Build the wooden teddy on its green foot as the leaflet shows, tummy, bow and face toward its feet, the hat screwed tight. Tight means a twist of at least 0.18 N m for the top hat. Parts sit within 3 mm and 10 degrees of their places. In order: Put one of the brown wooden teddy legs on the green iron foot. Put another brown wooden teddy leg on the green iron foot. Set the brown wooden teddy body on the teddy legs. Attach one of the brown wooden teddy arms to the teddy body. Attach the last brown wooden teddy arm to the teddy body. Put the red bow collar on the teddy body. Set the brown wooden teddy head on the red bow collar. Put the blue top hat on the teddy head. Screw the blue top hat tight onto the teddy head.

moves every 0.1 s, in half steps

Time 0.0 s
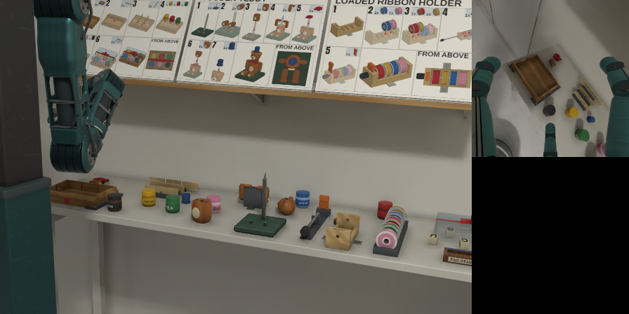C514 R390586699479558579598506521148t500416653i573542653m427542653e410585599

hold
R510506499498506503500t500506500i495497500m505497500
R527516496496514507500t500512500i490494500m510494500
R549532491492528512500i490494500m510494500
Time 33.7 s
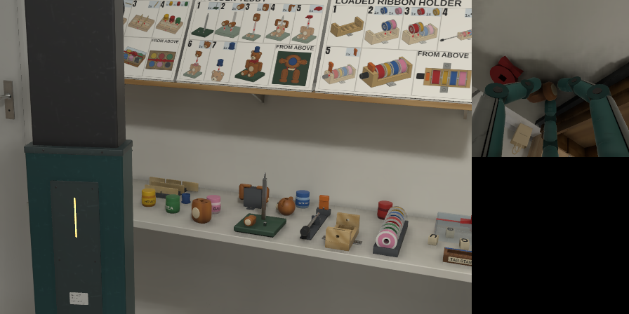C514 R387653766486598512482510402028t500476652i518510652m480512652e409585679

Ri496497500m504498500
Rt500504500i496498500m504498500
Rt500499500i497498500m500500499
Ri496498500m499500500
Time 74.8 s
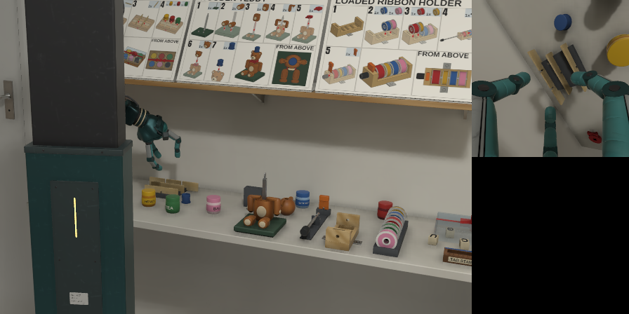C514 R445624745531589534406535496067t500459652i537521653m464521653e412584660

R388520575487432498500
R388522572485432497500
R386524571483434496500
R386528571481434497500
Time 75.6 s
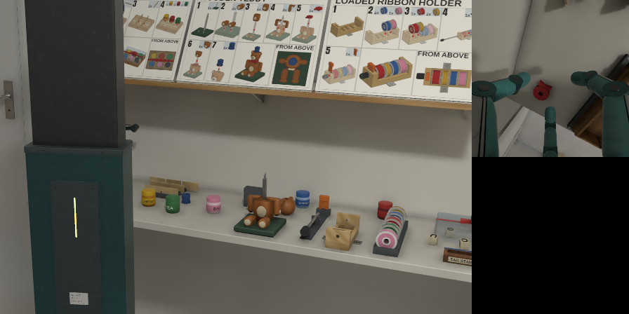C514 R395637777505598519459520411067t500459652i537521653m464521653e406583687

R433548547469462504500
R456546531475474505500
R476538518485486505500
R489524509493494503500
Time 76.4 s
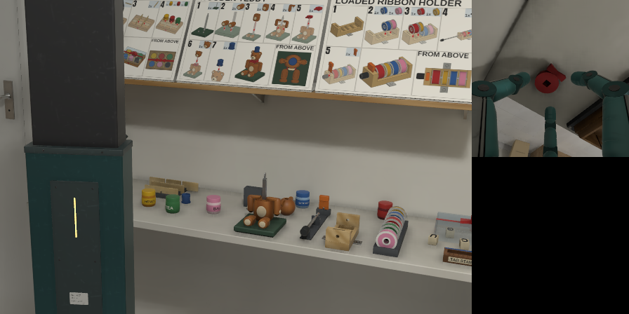C514 R384648784500600500479500402067t500459652i537521653m464521653e400577705

R500508500t500504500i496498500m504498500
R500518500t500505500i495497500m505497500
R500524500t500505500
R501524498t500505500i495497500m505497500
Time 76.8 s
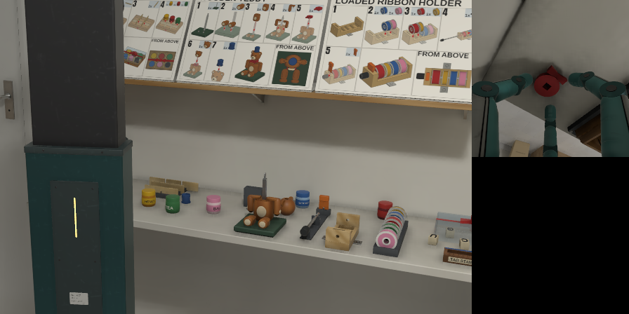C514 R384651784500600500479500402058t500463652i533519653m468518653e400576706

R500518500t500505500i495497500m505497500
R500512500t500505500m505497500
R502506501t500505500i495497500m505497500
Rt500505500i495497500m505497500
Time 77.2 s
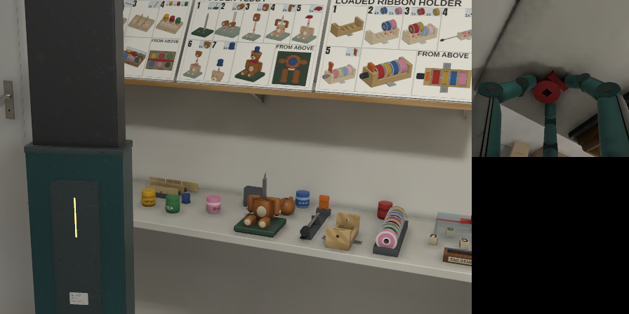C514 R384654784500600500479500402047t500469652i528516653m473516653e399576707

Rt500505500m505497500
R500504500t500502500i497498499m503498499
Rt500504498i493496497m508496497
Rt500505498
hold
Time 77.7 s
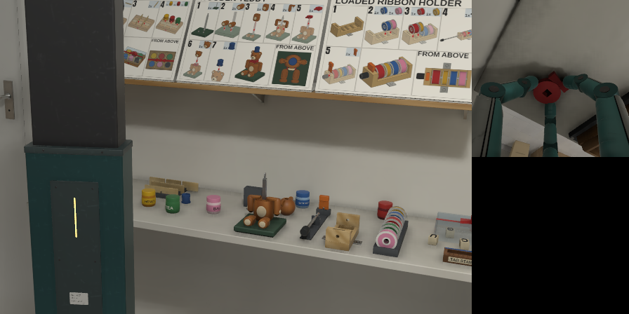C514 R384654784500600500479500402043t500471652i526515652m474515653e399576707

R503500499
R503482499501500498500
R508460498505502496500
R529442485513510492500t500505499m508495498
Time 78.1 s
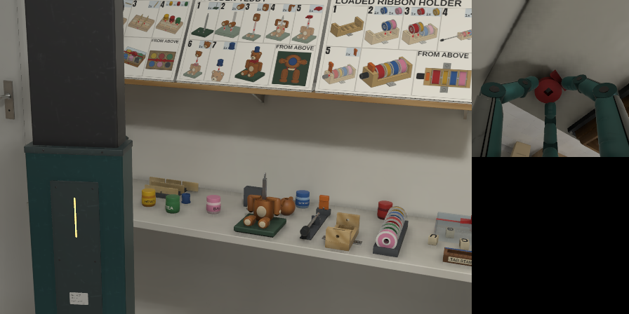C514 R385648784502600503478503402040t500472652i524514652m475515652e400577705

R555434471520518484500
R583434461526526479500
R605440457528532475500
R619448454526538474500
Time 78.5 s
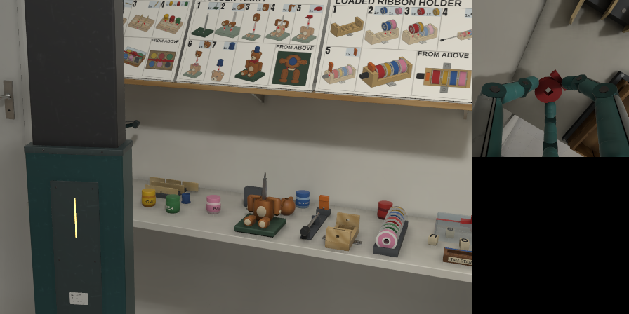C514 R401636777517597518464523410040t500472653i524514652m475514653e406583688

R625456453523540477500
R625462453520538477500
R624466450517538478500
R624466450514536478500
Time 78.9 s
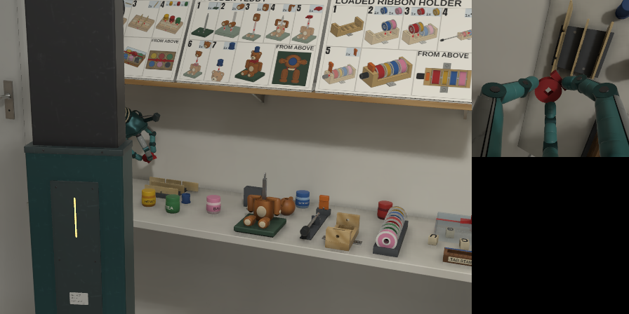C514 R432626766540588524444544430040t500472653i524514652m475514653e410585676

R625466448511534476500
R625468448508534477500
R623468447506532480500t500505498m507495497
R623468444502528479500
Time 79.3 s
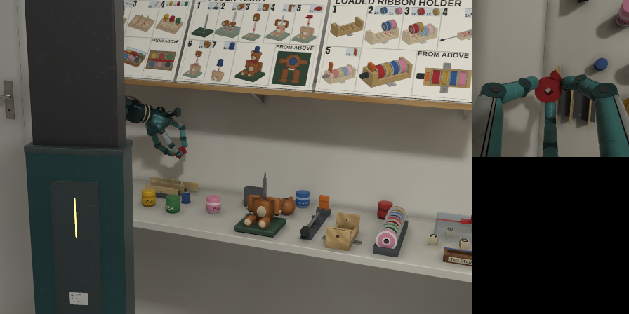C514 R459619754557580518437557447040t500472652i524514652m475514653e411585669

R621470440500526478500i496498499m507494497
R617474431496522481500m507494497
R610476419492518483500m507494497
R603478410490516486500m507494497
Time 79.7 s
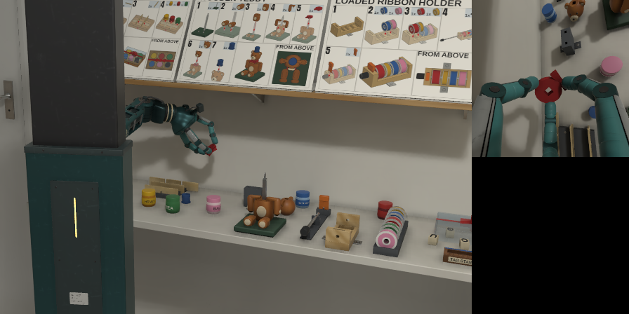C514 R483613738569572505437563455040t500472652i524514652m475514652e410585666

R595480400492516490500m507494497
R589482394502518501500m507494497
R584484387512524510500m507494497
R580486382523532520500m506494497
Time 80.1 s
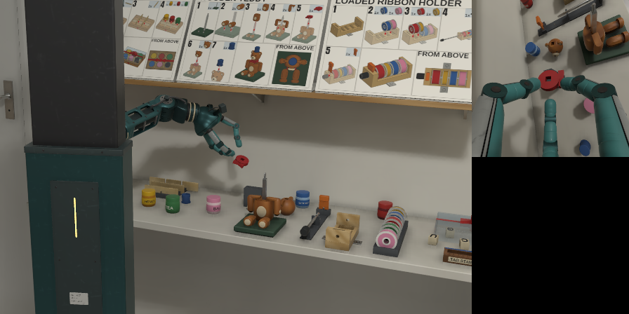C514 R502609715566575498428562468031t500476651i521512651m481511650e405585664

R578488381530538527500t500503499i495497498m504498499
R574486391532540538500t500502500
R558486419524534537500t500501502i499500502m499501503
R530492462510516521500m499501503
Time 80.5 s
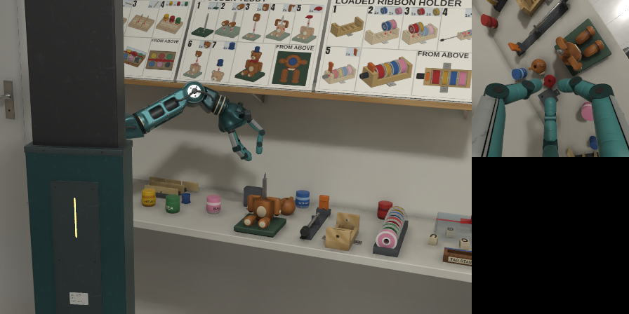C514 R515607695545589500411545499027t500478652i519511651m482510651e413585672

Rt500501501i500500502m500500502
Rt500504501i497498501m503498501
R497498501500500500500t500505500i496498500m504498500
Rt500505500i496498500m504498500
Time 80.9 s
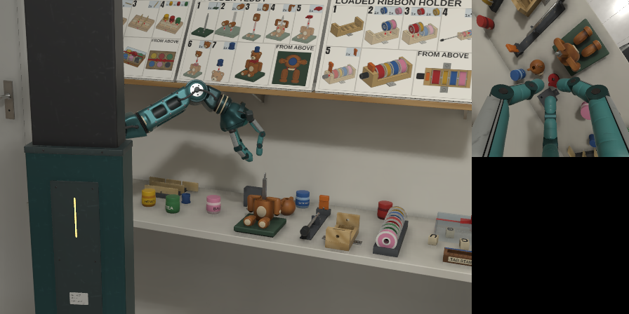C514 R514607695544590500410544499021t500481653i517510653m484509653e415585672

Rt500506500i495497500m505497500
Rt500505500
Rt500505500i496497500m505497500
Rt500505500i495497500m505497500
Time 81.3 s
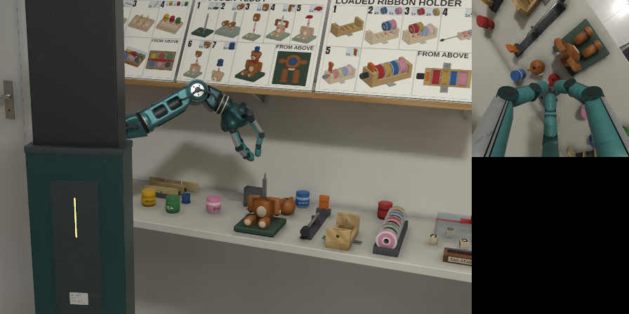C514 R515607695544590500410544499011t500487653i513507653m488507653e415585672

Rt500505500i495497500m505497500
Rt500505500i495497500m505497500
Rt500494500i504502500m495503500
Rt500488500i510506500m489506500
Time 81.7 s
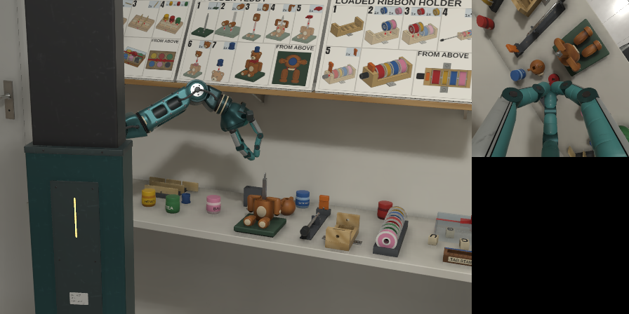C514 R515607695544590500410544499005t500489653i510506653m491505653e416585672

Rt500482499i515508499m485509499
Rt500482500i517510500m483510500
Rt500483500i516509500m484509500
hold
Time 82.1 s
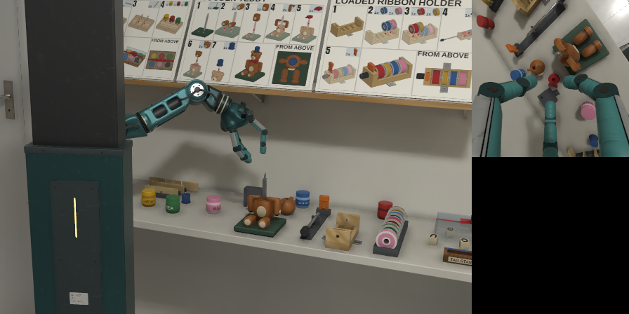C514 R515607695544590500410544499048t500467653i528516653m472516653e416585672

hold
hold
hold
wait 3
R500504500
